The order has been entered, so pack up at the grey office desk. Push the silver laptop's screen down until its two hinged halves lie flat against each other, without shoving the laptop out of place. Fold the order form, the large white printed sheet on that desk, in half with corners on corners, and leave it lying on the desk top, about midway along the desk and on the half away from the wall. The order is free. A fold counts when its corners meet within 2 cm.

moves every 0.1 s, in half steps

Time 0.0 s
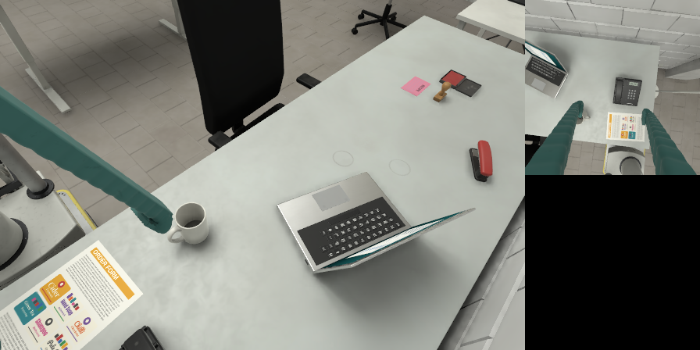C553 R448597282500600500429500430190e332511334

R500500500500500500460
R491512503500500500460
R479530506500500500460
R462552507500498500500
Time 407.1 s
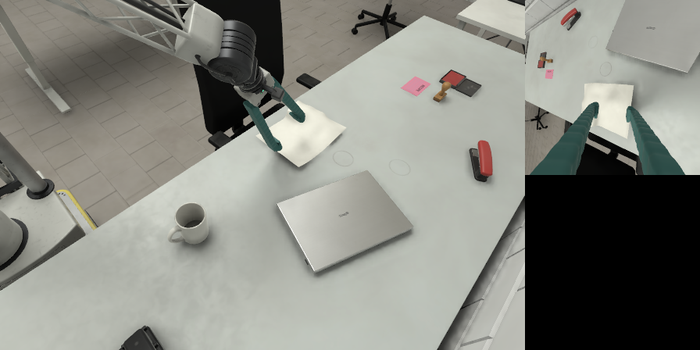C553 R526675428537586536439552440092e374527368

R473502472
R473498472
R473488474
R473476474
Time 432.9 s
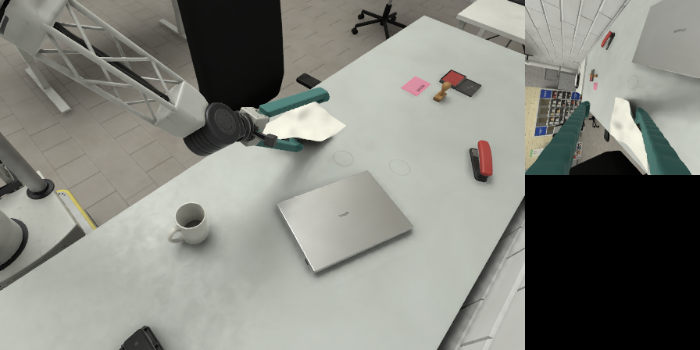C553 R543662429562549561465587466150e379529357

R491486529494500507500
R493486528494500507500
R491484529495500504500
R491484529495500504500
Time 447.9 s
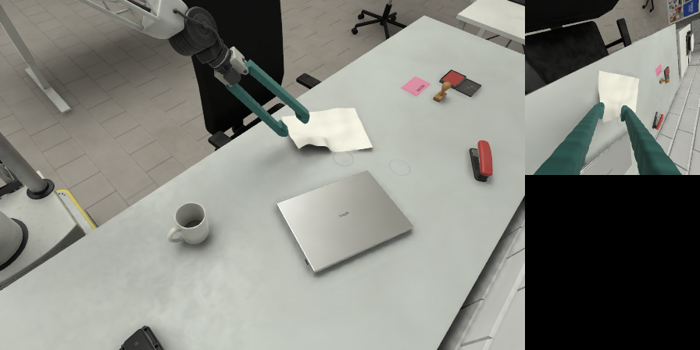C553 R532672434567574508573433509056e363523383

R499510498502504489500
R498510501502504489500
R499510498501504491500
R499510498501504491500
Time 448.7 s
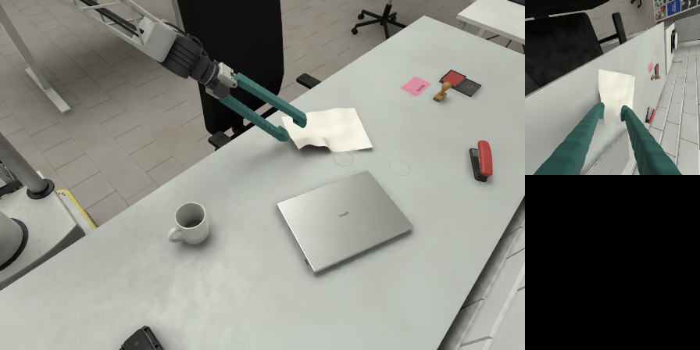C553 R532676434578563506563422505056e364524387

R497510499502500487500
R500512500501500485500
R498514501501500480500
R498518501503498478500
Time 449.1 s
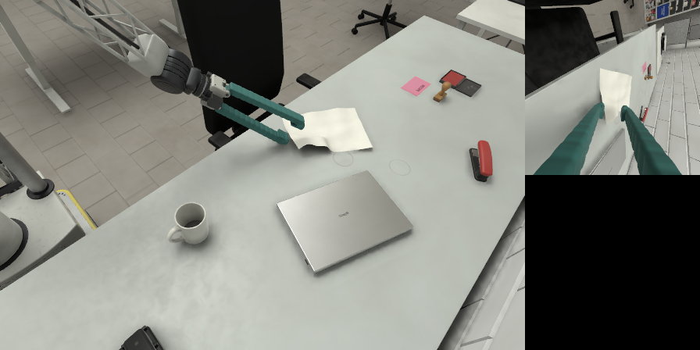C553 R532680434585553507553415504056e366526389

R499520504503496473500
R504516505503494473500
R511510507503492473500
R519502506504492477500
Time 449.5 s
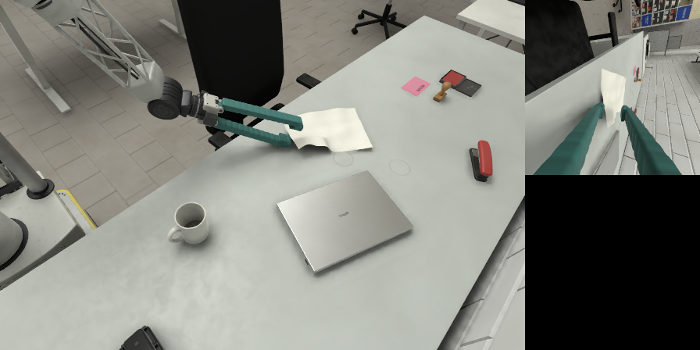C553 R533682435592538512537407505055e375532393

R521502505502494482500
R522502503502496487500
R518502502
R521504499502498493500
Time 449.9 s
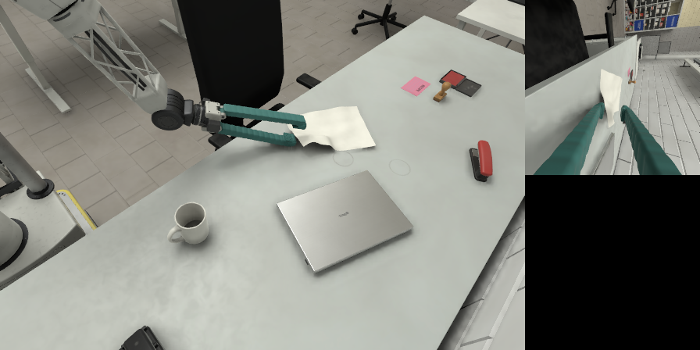C553 R536682436594531514531405504055e381536395

R522504501
R522504501501498496500
R522504503501498496500
R522504501
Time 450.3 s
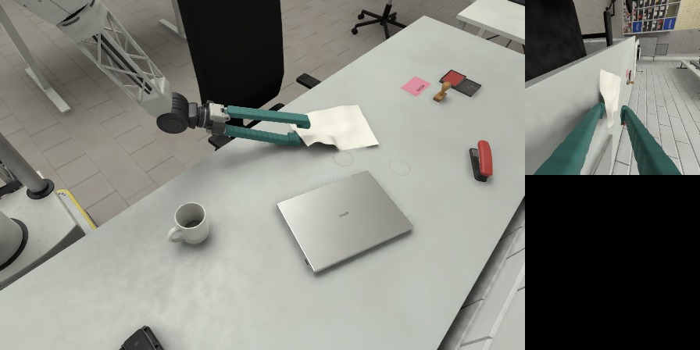C553 R540682437594529516529404505055e385538395

R515504501
R506504500501500497500
R504504499
hold
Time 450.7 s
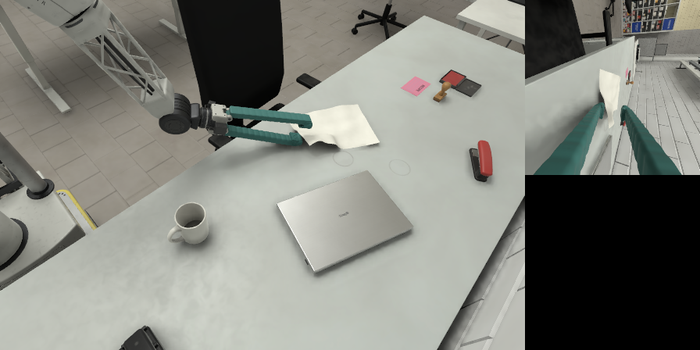C553 R541682437594529516528404504055e386539395

hold
R493500494501500497500
R485496488501502496500
R479494482
R480492482501504496484
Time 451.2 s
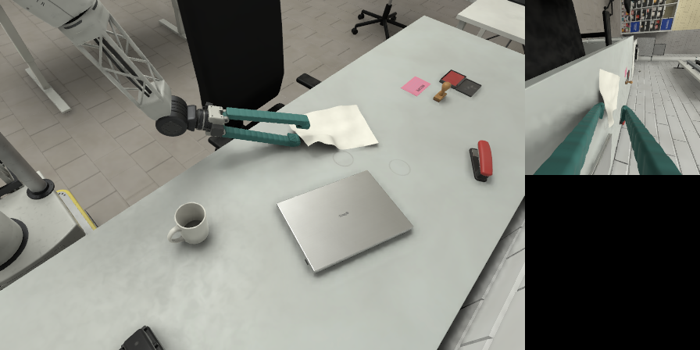C553 R539681435595527516527404504056e385538395

R489496474502502493500
R500504470502502489500
R506506464502502487500
R506506464502504487500
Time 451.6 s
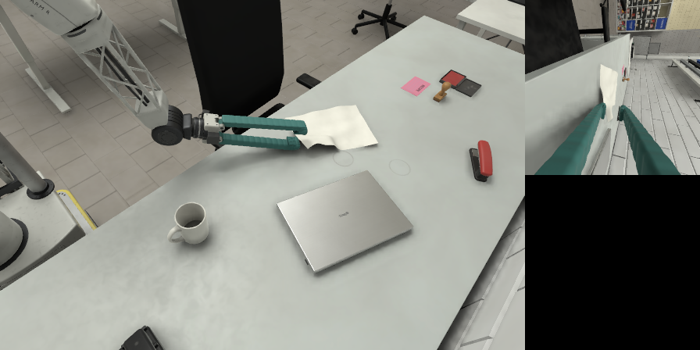C553 R538682429597521515521402503040e390541394

R510506469500506489500
R513504478500504489500
R517500489
R523502500
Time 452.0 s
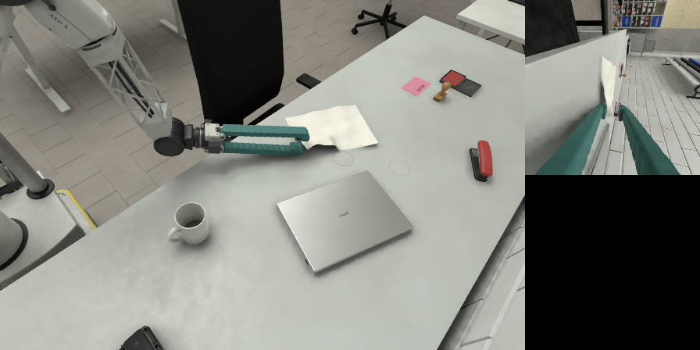C553 R541683425598515513515401502039e396546394

R526498507
R526500507
R524500506
R524500506
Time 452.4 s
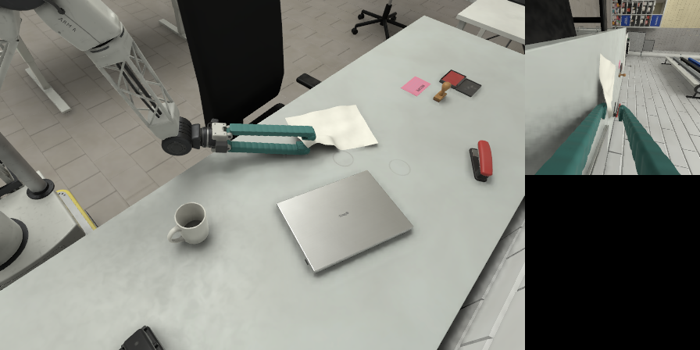C553 R546683426598514513514401502039e398548395

R524500506
R521500505
R514500503
hold
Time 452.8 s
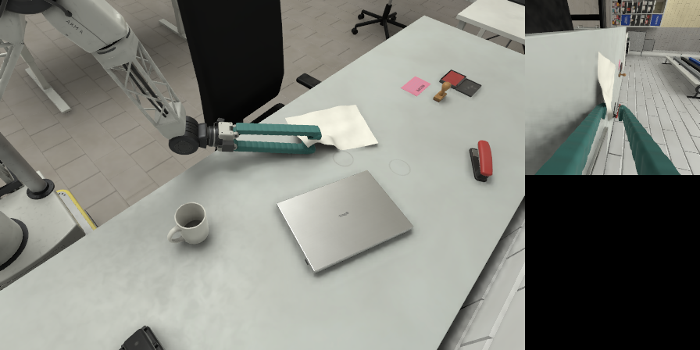C553 R550683427598514513514401502039e400549395

hold
hold
hold
R489498529502498499500
R481500560
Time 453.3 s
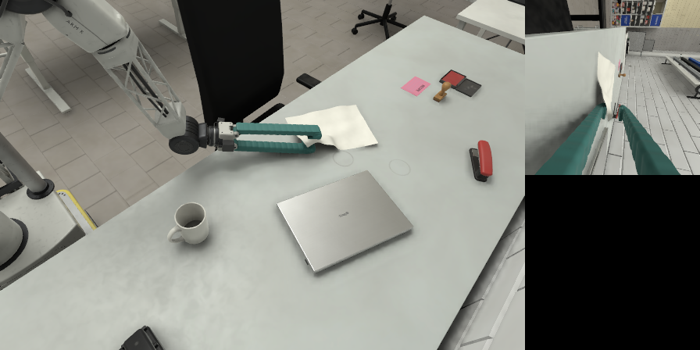C553 R550683429598514513514401502039e399549396

R477500577
R476500575
R478498563
R485498546
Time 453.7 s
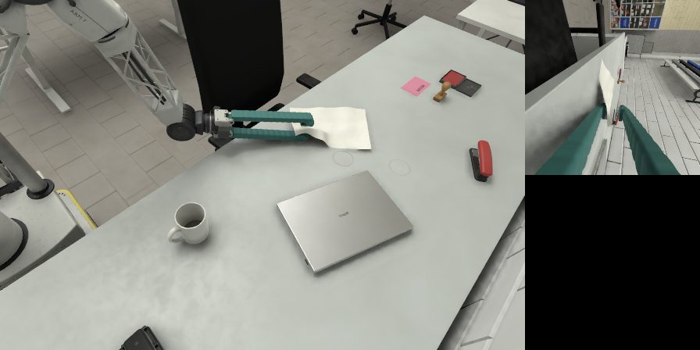C553 R545683444598514513514401501039e396550406

R492498524500500500500
R497498510
hold
hold
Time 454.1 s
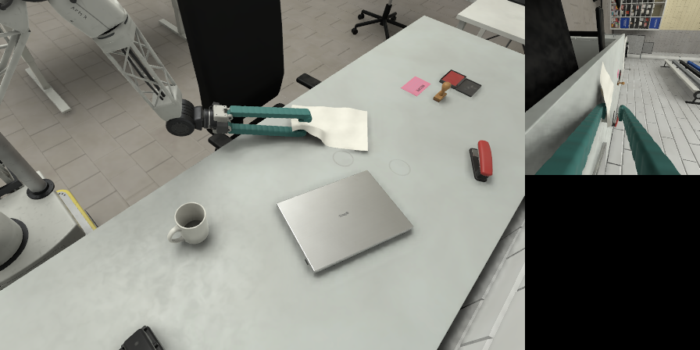C553 R544683448598514513514401501039e395550409

R499500498500500500460
hold
hold
R500498500
hold
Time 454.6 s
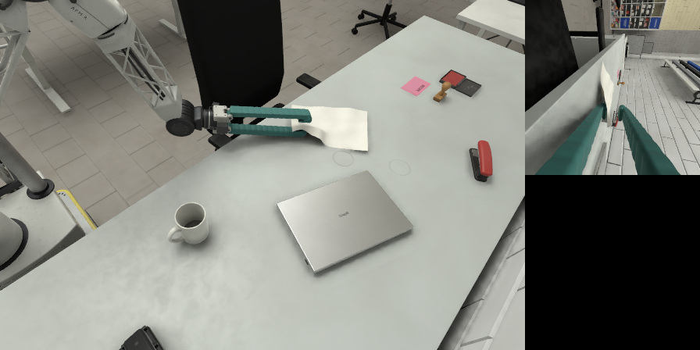C553 R544683447598514513514401501034e395550409

hold
hold
hold
hold
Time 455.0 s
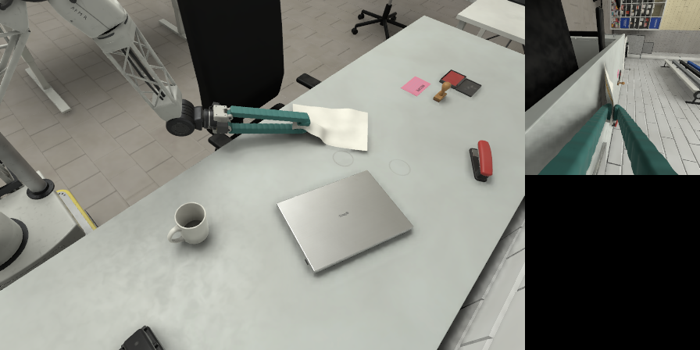C553 R544683447598514513514401501002e395550409

hold
hold
hold
hold
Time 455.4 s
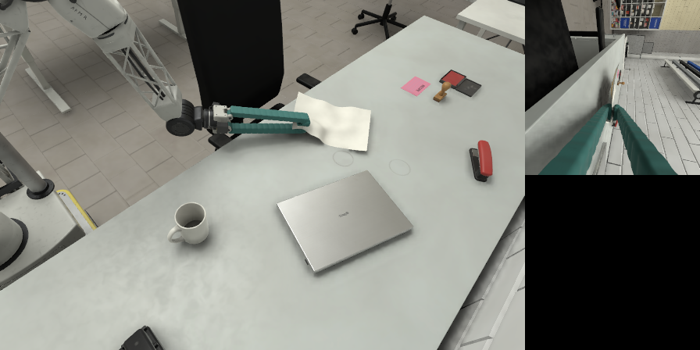C553 R544683447598514513514401501001e395550409

hold
R506478498499504509500
R511456494498508518500
R510436492498510529500
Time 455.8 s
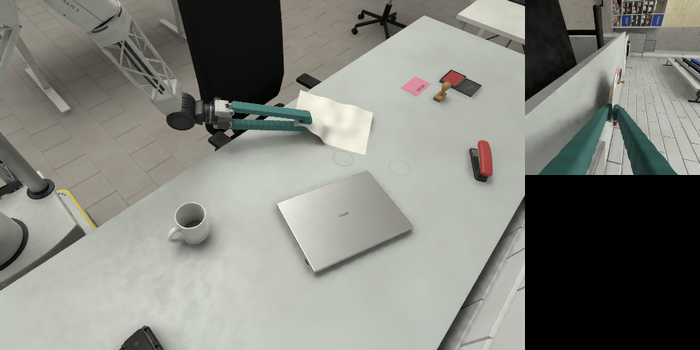C553 R545680447598516511516401501001e390546407

R510432492497512533500
R505434492497510533500
R502446493499508532500
R499452492500506528500
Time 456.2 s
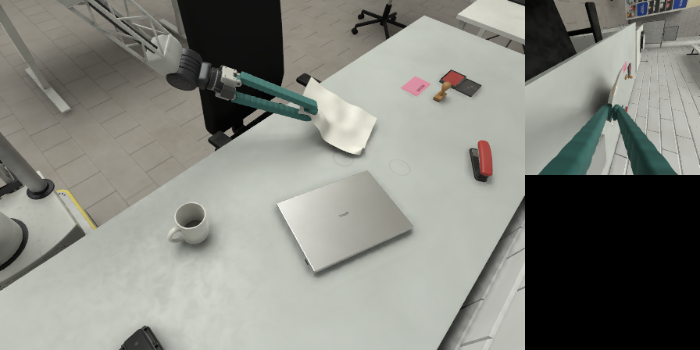C553 R547666445592539503539408501001e373532398

R497462492500504523500
R497472492501504519500
R497476492500504517500
R497476491499504515500
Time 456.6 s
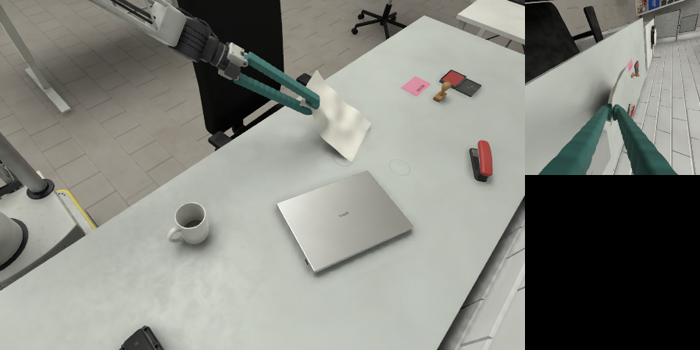C553 R547659444586552500552414499001e366527394

R495474491499502515500
R495476491499502515500
R495478493502502516500
R495480493502502516500
